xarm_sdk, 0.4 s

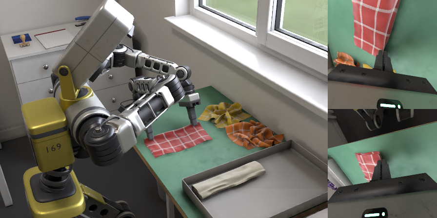R 312 95 20, -1 -42 -91, 1 91 -42, 2. L 507 94 22, 0 -42 -91, 0 91 -42, 2. Base. Camera -151 -1078 875, 35 79 -50, 90 -44 -5
right.set_servo_cartesian([311.6, 94.9, 20.2, -155.1, -0.1, 179.3])
right.set_gripper_position(17)
left.set_servo_cartesian([506.7, 93.6, 22.0, -155.1, 0.0, 179.7])
left.set_gripper_position(17)
base.move(0.0, 0.0, 0.0)

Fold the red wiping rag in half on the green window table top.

right.set_servo_cartesian([312.0, 99.1, 19.4, -158.0, 0.0, 179.3])
right.set_gripper_position(133)
left.set_servo_cartesian([507.5, 98.1, 21.0, -158.3, 0.2, 179.7])
left.set_gripper_position(133)
